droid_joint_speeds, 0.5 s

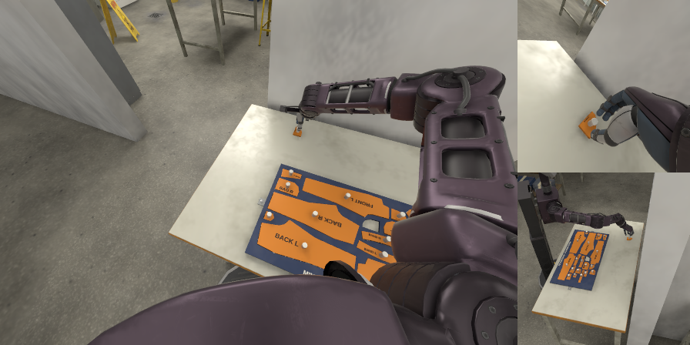R joints 96 41 -122 86 55 -51 85, 607 -235 855, -1 0 -100, 95 -32 -1, 23, tips 13 21 105, 20 57 106, 5 57 105, -8 34 55, -18 33 50. Torso joints 633. Base. Camera 120 -12 1339, 53 -7 -85, -14 -99 0

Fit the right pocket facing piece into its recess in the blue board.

[-0.05, -0.04, 0.01, -0.12, 0.03, 0.06, -0.06, 0.71, 0.000, 0.000, 0.000, 0.000, 0.000, 0.000, 0.000, 0.000, 0.000, 0.000, 0.000, 0.000, 0.000, 0.000, 0.000, 0.000, 0.000, 0.000, 0.000]
